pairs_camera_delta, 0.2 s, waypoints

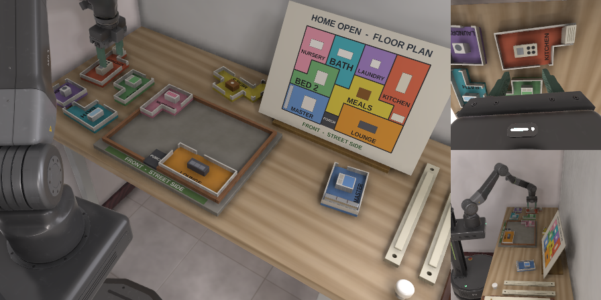R -353 -289 1332, -10 66 75, 50 -62 61, 67. Base. Camera 842, 2 -69 -72

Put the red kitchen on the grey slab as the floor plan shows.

position x=-29 y=-11 z=+19 rotation rx=+0.4 ry=-1.2 rz=+0.5 | base forward=+0 left=+0 turn_left=+0.0
